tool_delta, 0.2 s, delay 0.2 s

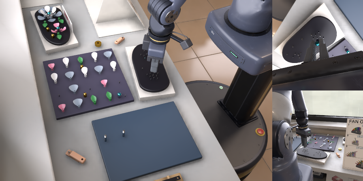R 110 729 704, 0 100 0, -18 0 -98, 11. Base. Camera 815, 5 77 63, 100 -7 0

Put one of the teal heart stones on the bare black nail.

R500499511504500499489 B500500500
